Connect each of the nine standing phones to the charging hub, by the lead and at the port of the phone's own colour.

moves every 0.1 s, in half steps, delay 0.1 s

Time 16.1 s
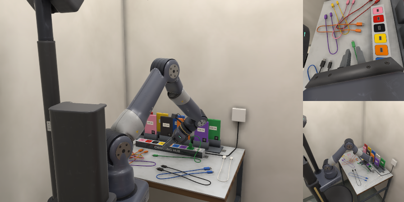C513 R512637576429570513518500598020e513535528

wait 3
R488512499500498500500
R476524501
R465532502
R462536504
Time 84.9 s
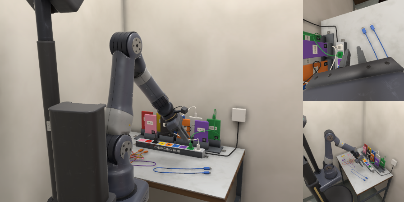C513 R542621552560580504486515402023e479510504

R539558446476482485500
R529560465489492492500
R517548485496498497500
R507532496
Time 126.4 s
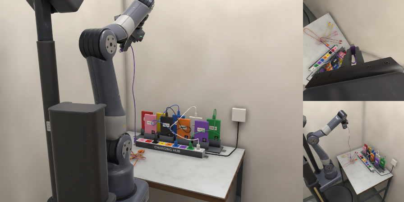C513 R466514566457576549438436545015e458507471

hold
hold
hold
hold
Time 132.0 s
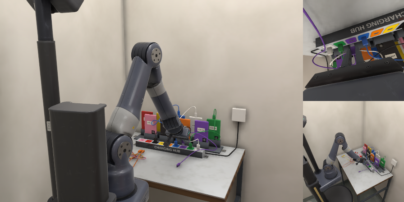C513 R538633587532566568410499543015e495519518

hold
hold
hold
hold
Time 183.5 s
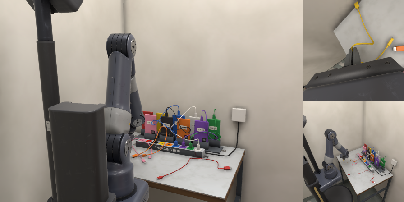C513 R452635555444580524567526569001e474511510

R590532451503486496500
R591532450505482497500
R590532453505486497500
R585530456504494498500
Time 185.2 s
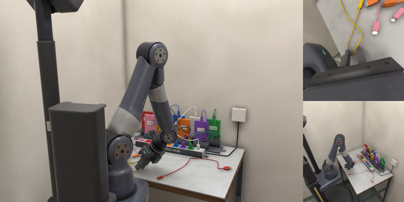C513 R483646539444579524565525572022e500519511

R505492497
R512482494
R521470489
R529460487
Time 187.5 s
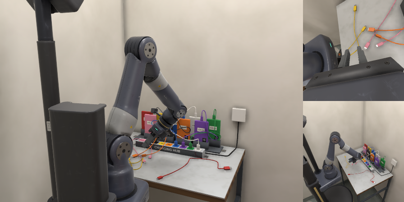C513 R489624553437577503525517595025e490515511

R492500554512446501500
R492502554512446501500
R492502554511448503500
R493502556511448503500
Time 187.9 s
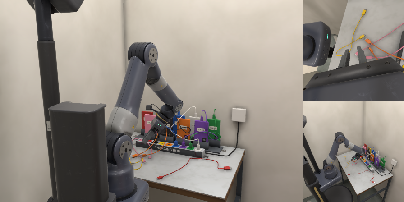C513 R487625565439577483484509598025e491521524

R492506558512446501500
R490512559512448501500
R488530554510456502500
R486546543507466501500
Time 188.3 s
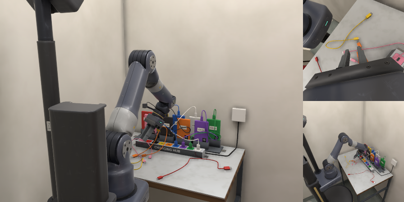C513 R485628578448579467448502585025e489529538

R490544523504480500500
R493532504
R495518496
R498508496
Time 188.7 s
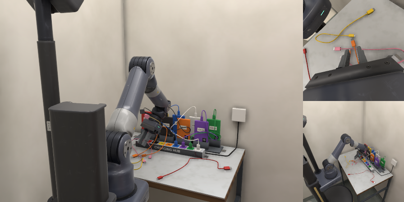C513 R483636581451579464441500580025e489534543

hold
hold
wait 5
R500500496
hold
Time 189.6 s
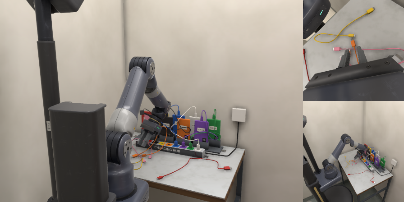C513 R483636581451579464441500581025e489534543

R501498497
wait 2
R491512491505498504500
R483524484508496507500
R478532480508496507500
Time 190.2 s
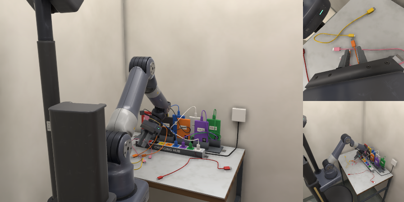C513 R482638580450579465440497580025e489534543

R475536479507496505500
R477532483
R482524487503498501500
R489516492
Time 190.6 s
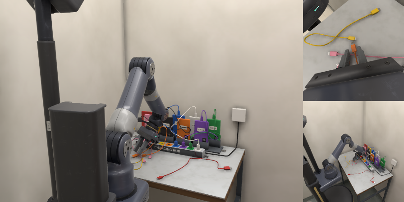C513 R477645576448579467438492578025e488535545

R495508496
R498502496
hold
hold
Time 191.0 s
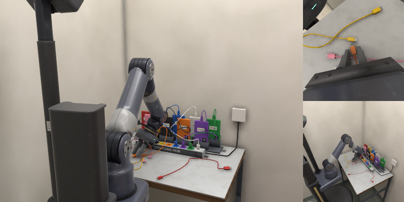C513 R476647576448579467438492578025e488536545

R500498500500500500489
hold
hold
R501498497
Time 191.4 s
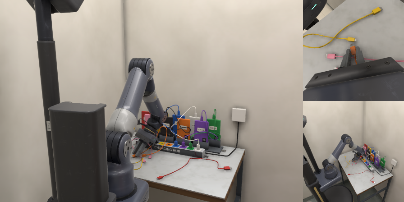C513 R476647576448579467438492578016e488536545

hold
R501502497495500496500
R499504498490502494500
R499506498490500494500
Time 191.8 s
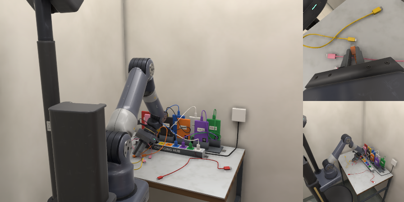C513 R476647576450579465438495578016e488536546

R499508498495500494500
R499506498
R499502498
hold
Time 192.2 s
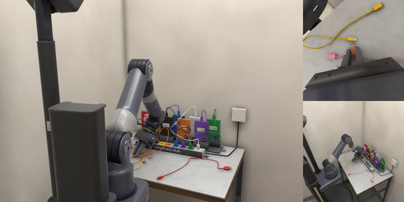C513 R476648576452579462438500579016e487537547

R499500498500500500492
R499500498500500500492
R501500497500500500492
R501500497
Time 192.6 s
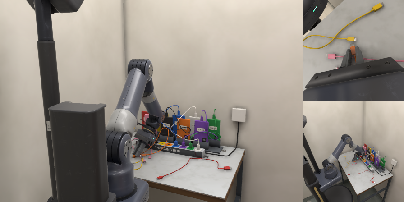C513 R476648576452579462438500579015e487537547

hold
hold
hold
hold
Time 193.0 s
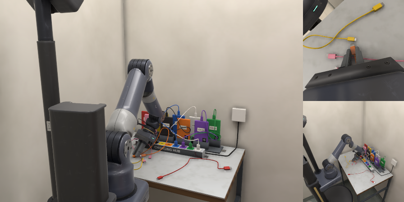C513 R476648576452579462438500579015e487537547

hold
hold
hold
hold
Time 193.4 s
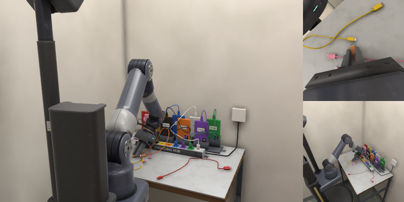C513 R476648576452579462438500579015e487537547

R501478497
R503452494
R511424483504498498500
R519408472506498495500
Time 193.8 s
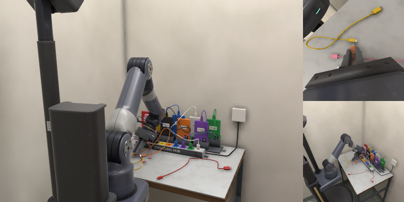C513 R477641575452580463438500579015e486531541

R527400466511496492500
R528402463512494489500
R526402464515492485500
R525402466517492485500
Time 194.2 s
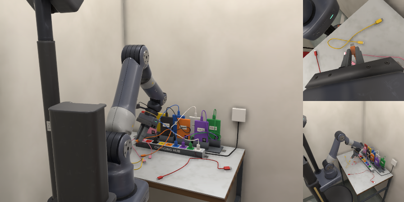C513 R482620568460586469435497576015e480517522

R525402469519492485500
R523400470520492483500
R519400472522492482500
R518400475522490482500
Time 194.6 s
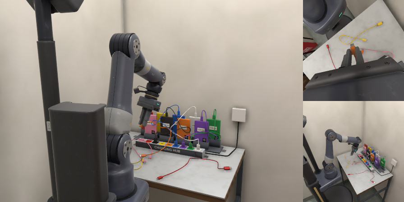C513 R487598561473594481430494572015e471508499

R518400479521490480500
R517398480523490479500
R515396481524490481500
R515394481522492482500
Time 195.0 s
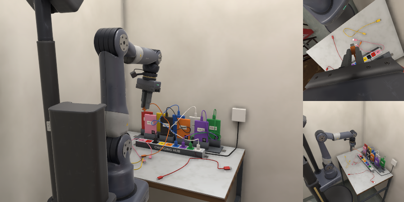C513 R491575556488599497424493565015e463506480

R512396485522492482500
R511396487520492483500
R509394491519492484500
R507394496517492485500
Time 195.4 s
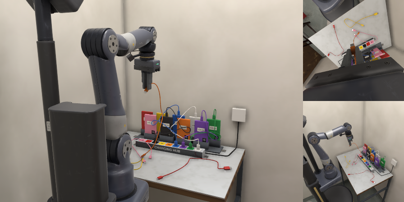C513 R494552553502599513420494559015e458508469

R504400498516494487500
R502408499512496489500
R502432499508496494500
R501456502505498497500
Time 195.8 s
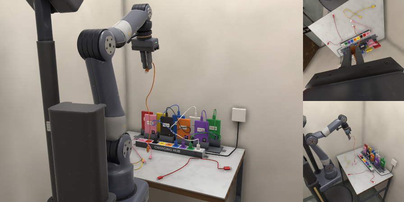C513 R494531552510597524417495555015e458508468

R501480502504500498500
hold
hold
hold
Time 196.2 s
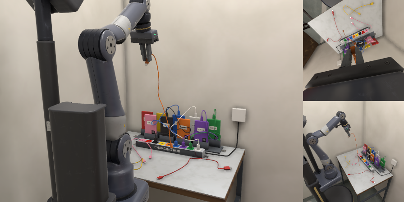C513 R494527552511596526416495554015e458508468

hold
hold
R503500501
R504500503
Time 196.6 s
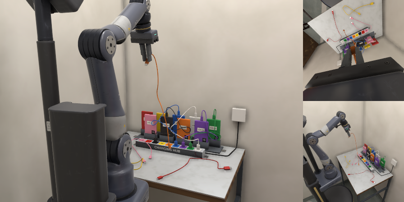C513 R494527552511596526416495554015e458508468

hold
hold
hold
hold
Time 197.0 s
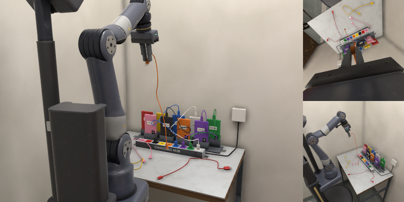C513 R494527553511596526416495554015e458508469

hold
hold
hold
hold
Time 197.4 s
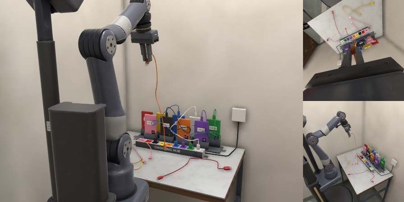C513 R494527553511596526416495554015e458508469

hold
hold
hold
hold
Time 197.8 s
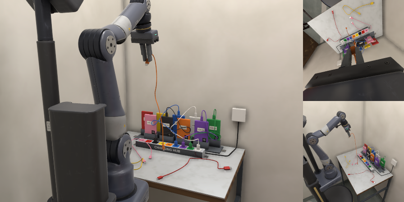C513 R494527553511596526416495554015e458508469

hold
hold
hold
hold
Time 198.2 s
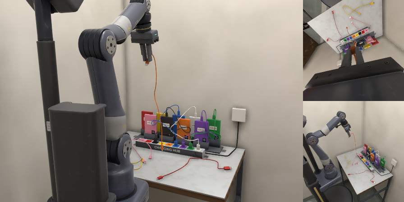C513 R494527553511596526416495554015e458508469

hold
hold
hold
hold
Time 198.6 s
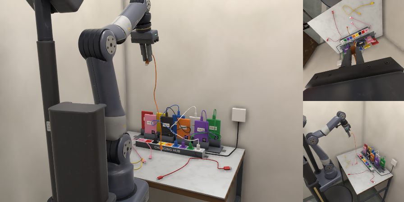C513 R494527553511596526416495554015e458508469

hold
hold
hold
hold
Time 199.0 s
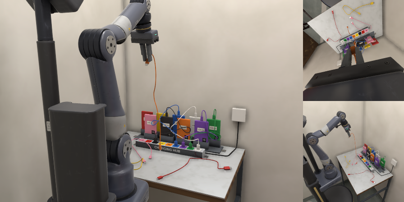C513 R494527553511596526416495554015e458508469

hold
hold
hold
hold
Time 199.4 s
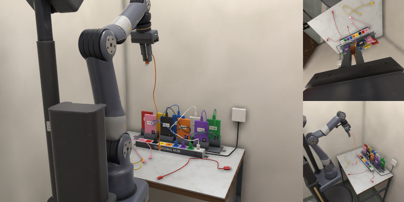C513 R494527553511596526416495554015e458508469

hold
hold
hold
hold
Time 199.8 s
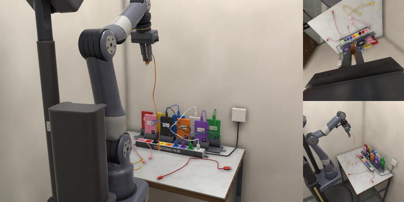C513 R494527553511596526416495554015e458508469

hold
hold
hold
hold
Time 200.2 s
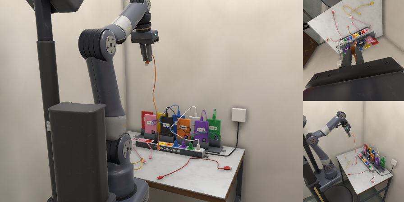C513 R494527553511596526416495554015e458508469

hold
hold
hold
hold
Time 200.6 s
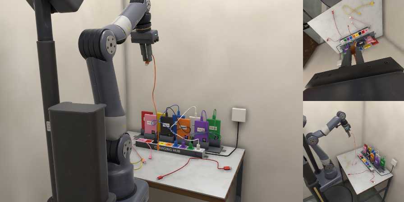C513 R494527553511596526416495554015e458508469

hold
R521502489498508501500
R545506474496518502500
R572510460498530501500
R590514453501536497500
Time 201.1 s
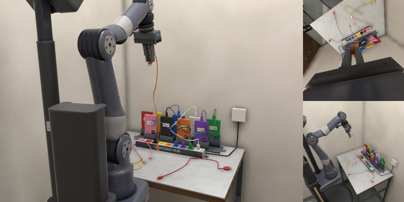C513 R501528549512596523422495562015e456508470

R599516448505538493500
R599518448508538489500
R600522450509536486500
R599530460506530486500
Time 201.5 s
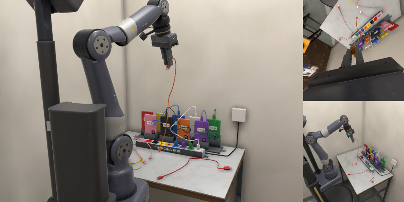C513 R522532538523594523442495581015e452508472

R587550481506520486500
R571570506508508485500
R538580534509494482500
R510586558510484481500
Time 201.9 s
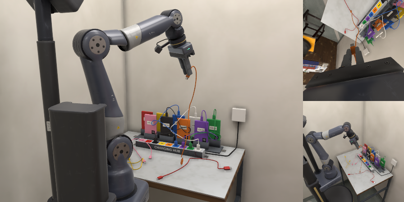C513 R539544536535590525451495587015e451508473

R487582570511478478500
R475580574515474476500
R472578576519472476500
R473578573523474475500
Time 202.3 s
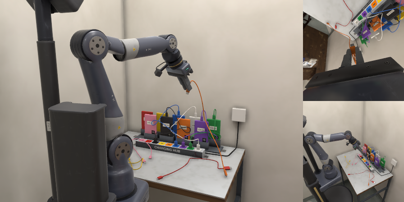C513 R537562551544581539437497578015e451508470

R472578571525476471500
R472578567528478472500
R472580567525478478500
R472584567519478484500
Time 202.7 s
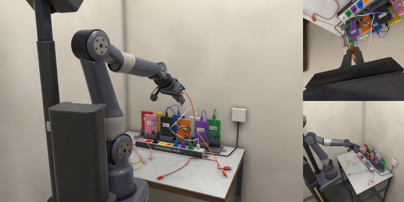C513 R531579566550562560425497566015e456507472

R472586567511480487500
R472588564507482492500
R472592564504482495500
R472594562501484497500
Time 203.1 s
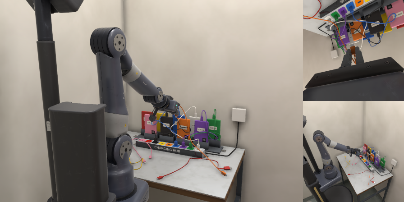C513 R526598580546553571416499554015e470507491

R474594559498484501500
R479594554496486502500
R482594543492490506500
R486590530488494506500
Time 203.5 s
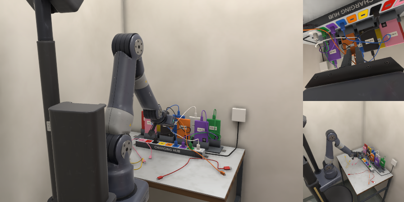C513 R521619592538555575411500545015e481514515

R492568515489496506500
R497544504493498504500
R501522497495500503500
R501508497
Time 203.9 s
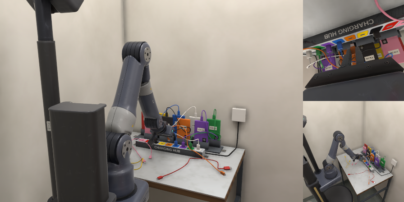C513 R520632596534561572410500543015e485519524

R499502498
hold
hold
hold
